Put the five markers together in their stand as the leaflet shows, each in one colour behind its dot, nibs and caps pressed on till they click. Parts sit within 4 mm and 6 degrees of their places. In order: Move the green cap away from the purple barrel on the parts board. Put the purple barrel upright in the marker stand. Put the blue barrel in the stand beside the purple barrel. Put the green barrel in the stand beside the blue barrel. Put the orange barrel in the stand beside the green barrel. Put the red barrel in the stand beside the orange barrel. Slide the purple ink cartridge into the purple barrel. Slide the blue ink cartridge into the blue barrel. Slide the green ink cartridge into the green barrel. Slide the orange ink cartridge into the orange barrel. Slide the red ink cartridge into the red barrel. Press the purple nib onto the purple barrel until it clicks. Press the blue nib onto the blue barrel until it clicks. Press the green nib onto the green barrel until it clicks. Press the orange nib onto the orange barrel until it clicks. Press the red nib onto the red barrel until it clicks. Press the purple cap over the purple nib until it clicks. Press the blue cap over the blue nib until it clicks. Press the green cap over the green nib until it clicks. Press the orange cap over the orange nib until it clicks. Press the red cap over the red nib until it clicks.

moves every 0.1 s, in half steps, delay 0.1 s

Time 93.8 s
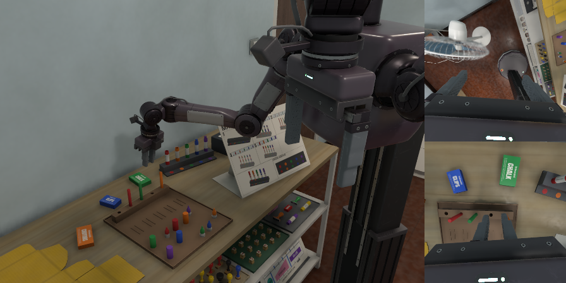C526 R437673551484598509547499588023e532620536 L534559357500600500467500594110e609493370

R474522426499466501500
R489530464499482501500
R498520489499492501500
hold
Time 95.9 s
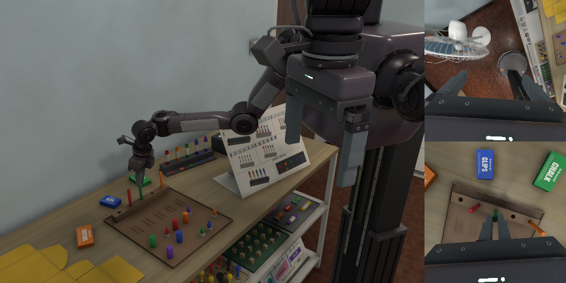C526 R433683540483598505531501595009e529618537 L534559357500600500467500594110e609493370

R503450503501502499500
R510442523501510499500
R519440545500520500500
R534444574500534500500
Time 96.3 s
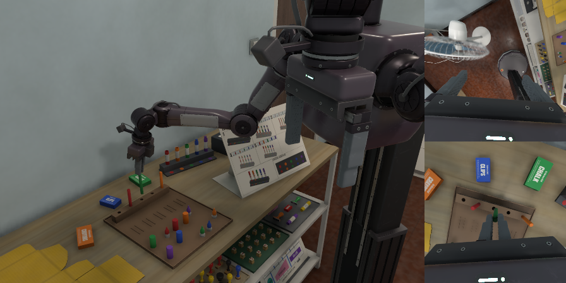C526 R435670545484598507539500592009e530620533 L534559357500600500467500594110e609493370

R546450599500544500500
R551456610500550500500
R552464612501552499500
R553470613501554499500
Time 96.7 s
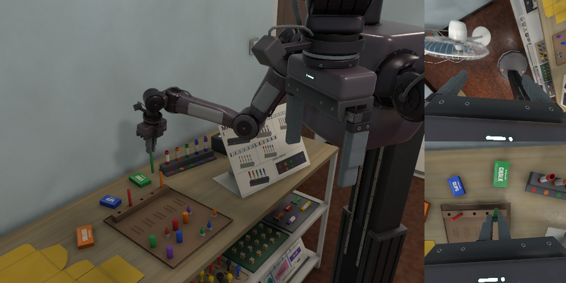C526 R445661568487598512569500572009e533621534 L534559357500600500467500594110e609493370

R555474615501554499500
R557478615501554499500
R560482612500554500500
R562484611501554501500
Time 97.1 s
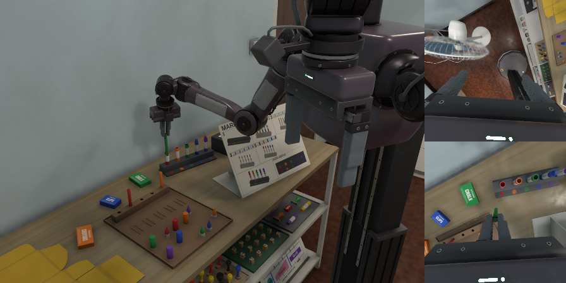C526 R456657591493599516590500543009e535621539 L534559357500600500467500594110e609493370

R562488611503552500500
R561492607501550499500
R557500594500546500500
R540512563501534501500
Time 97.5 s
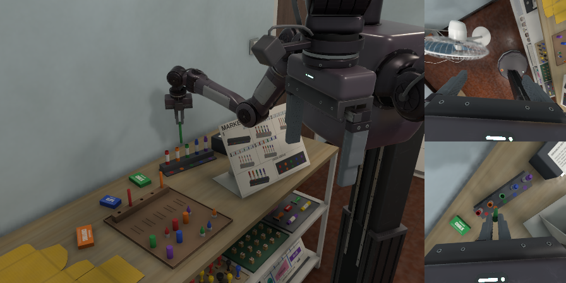C526 R469655615500599517600500504009e537618549 L534559358500600500467500594110e609493370

R524520535503518500500
R512514513501506499500
hold
hold
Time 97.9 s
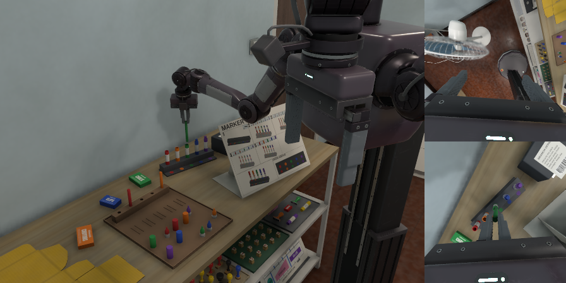C526 R473658622502598517600499492009e539616554 L534559358500600500467500594110e609493370

hold
R501500499
R501504499
R499506499
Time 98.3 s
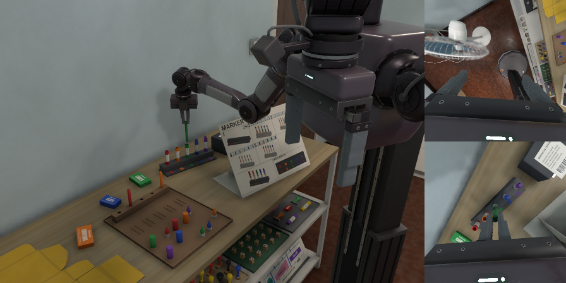C526 R473659622502598517600499492009e539616554 L534559358500600500467500594110e609493370

R499508499
R500508497
R501508499
R501510499
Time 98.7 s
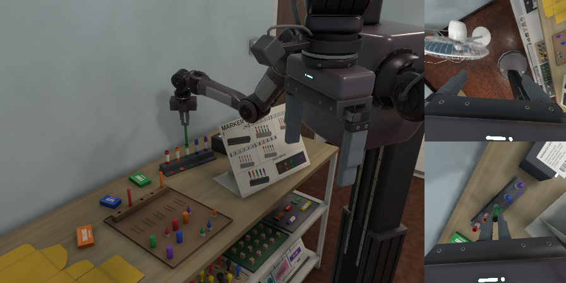C526 R472661622502598517600499492009e539616555 L534559358500600500467500594110e609493370

R503508497
R503508497
R503506500
R503502500
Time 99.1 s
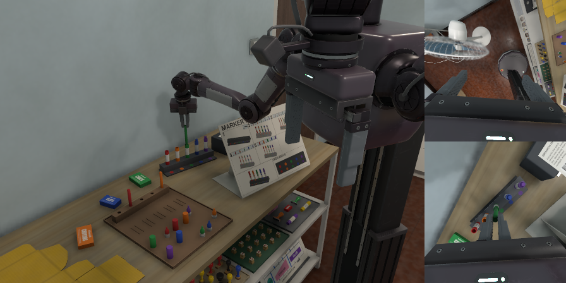C526 R473664622502598517600499492009e540616555 L534559358500600500467500594110e609493370

hold
hold
R503512497
R503528497
R504544499e507496510
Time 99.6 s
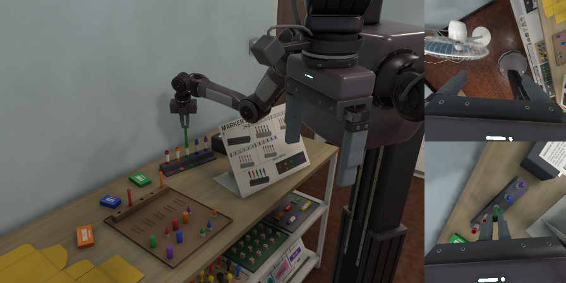C526 R473666622502598517600499492009e540616555 L534559358500600500467500594110e609493370

R503556500
R504558499
R504554499
R503542497
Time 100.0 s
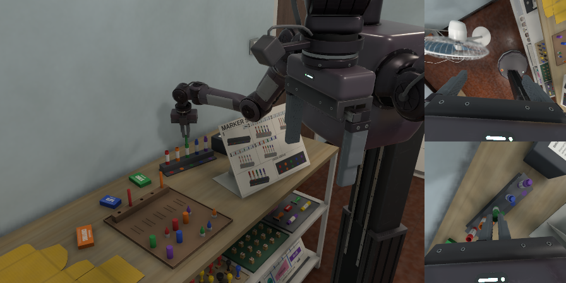C526 R473678622502598517600499492009e541615557 L534559358500600500467500594110e609493370

R503526497501502501514
R503510497
hold
R503498500
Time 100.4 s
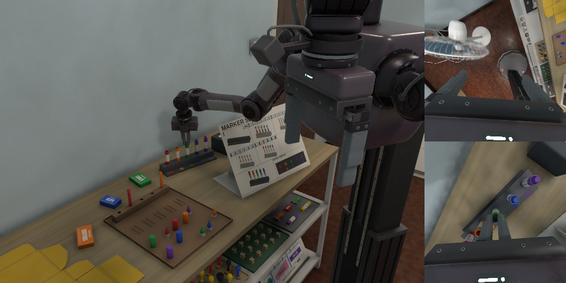C526 R473684622502598518600500491009e541615557 L534559358500600500467500594110e609493370

hold
hold
R501494499
R500476497500498500500
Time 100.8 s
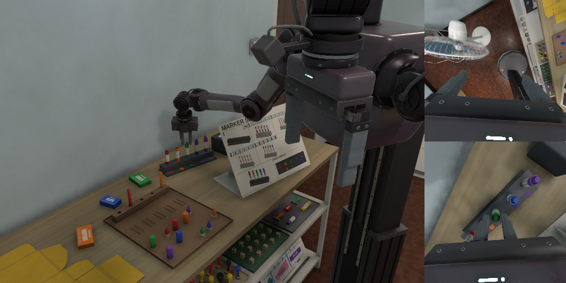C526 R473684622502598518600500491023e541615557 L534559358500600500467500594110e609493370

R496458487500492500500
R483460454500468500500
R468472419501444501500
R459482397501432501500
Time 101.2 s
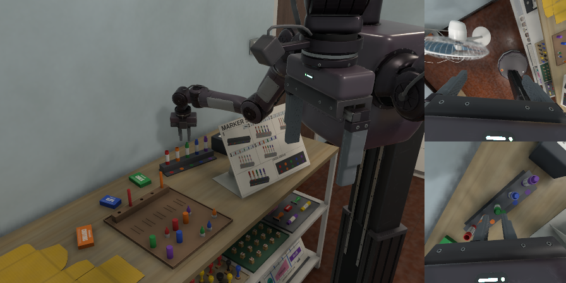C526 R471678617500598518600500502023e542617554 L534559358500600500467500594110e609493370

R456488391500426500500
R457492389500424500500
R458494387501424501500e497510470
R461496387501426501500e493506474
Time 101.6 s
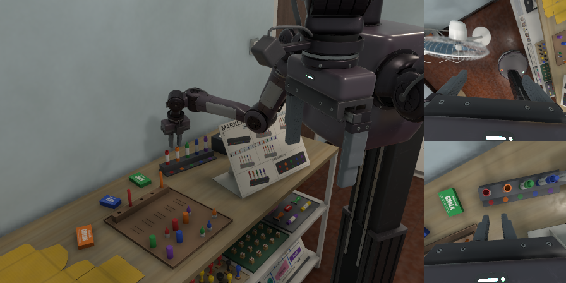C526 R461675594490598516584500554023e544622545 L534559357500600500467500594110e609493370

R464498388499426501500e489506475
R468504392499428501500
R473508404500438500500
R482518432500458500500
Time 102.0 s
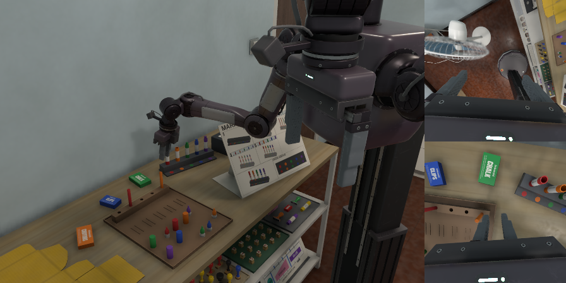C526 R453675570482598509542500591023e543623540 L534559357500600500467500594110e609493370

R492524464499476501500
R501516489
R503504500
hold
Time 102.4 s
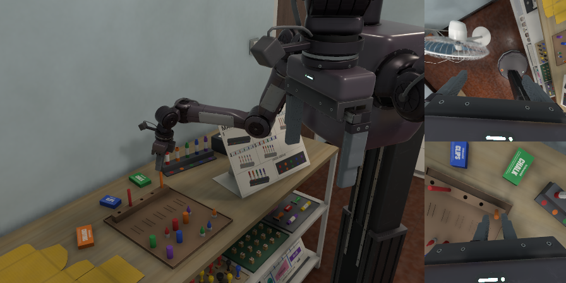C526 R450679560480598504521500598023e543623540 L534559357500600500467500594110e609493370

R501498499500500500500
R501500499
R503508500
R505516503500498500500
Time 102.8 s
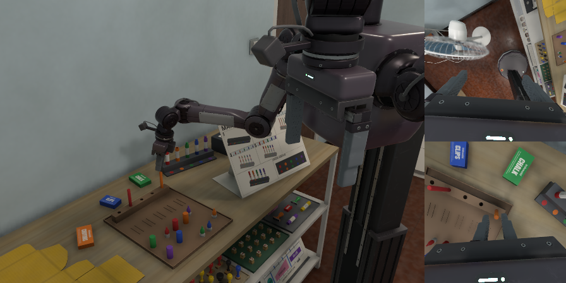C526 R450679560480598504521500598023e543623540 L534559357500600500467500594110e609493370

R505522503
R504524499
R501516499
R503508500500500500476
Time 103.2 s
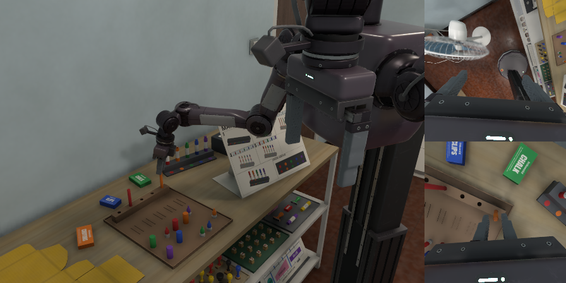C526 R450684560480598504520500598023e544623543 L534559357500600500467500594110e609493370

R503504500
hold
hold
hold
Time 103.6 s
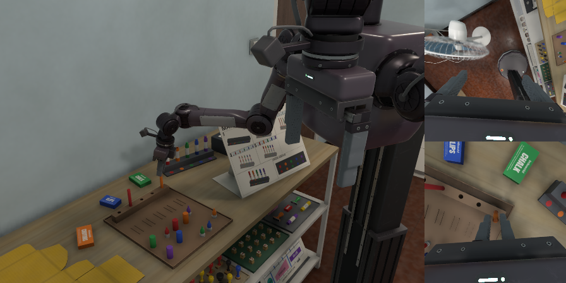C526 R450686560480598504520500598011e544623543 L534559357500600500467500594110e609493370

hold
R503496500
R503482500
R501466499
R501456499
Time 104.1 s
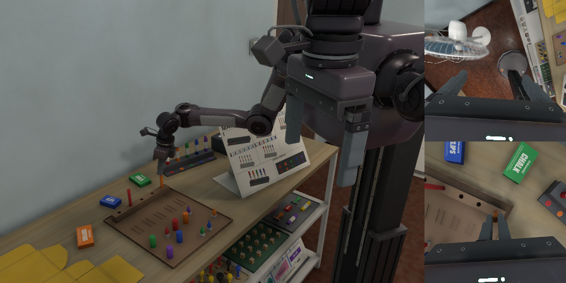C526 R450683560480598504520500598009e544623542 L534559357500600500467500594110e609493370

R501450501500502500500
R508444515500512500500
R512438535500524500500
R520438565500542500500
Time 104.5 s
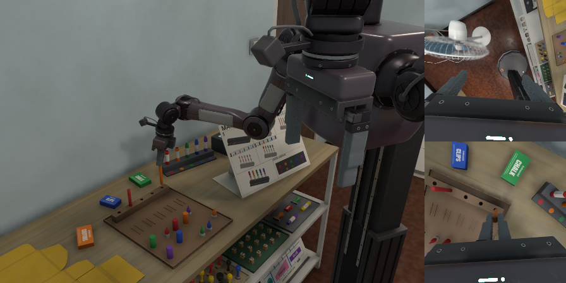C526 R450673561480598505524500597009e541624537 L534559357500600500467500594110e609493370

R528442591501560499500
R530452605501570499500
R528460612500572500500
R526468616500574500500
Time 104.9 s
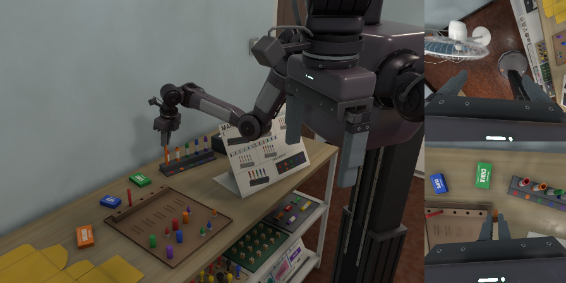C526 R455662579484598512561500579009e537623535 L534559357500600500467500594110e609493370

R525474615500576500500
R522482609503574500500
R519490599503566500500
R513504569501544501500
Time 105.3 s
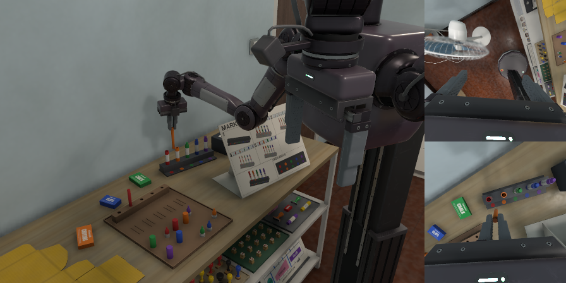C526 R460656604494598518594500534009e536618547 L534559358500600500467500594110e609493370

R508516536501524501500
R505512512503510500500
R504502502
hold
